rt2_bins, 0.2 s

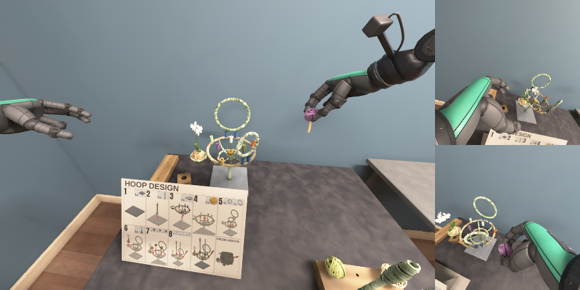R 549 -211 477, -2 46 -89, 100 2 -1, 26, tips 15 26 125, 24 66 125, 7 68 126, -10 40 65, -21 40 58. L 408 382 484, 29 -80 -53, -94 -34 0, 76, tips 15 -1 124, 24 -92 125, 6 -93 125, -10 -40 66, -21 -39 60. Base. Head 6 32. Camera 118 10 658, 81 9 -58, 11 -99 -1

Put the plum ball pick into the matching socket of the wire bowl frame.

0 150 156 139 134 123 104 226 128 128 128 128 128 128 128 128 128 128 128 128 128 128 128 128 128 128 128 128 128 52 128 128 128 128 128 128 128 128 128 128 128 128 128 128 128 128 128 128 128 128
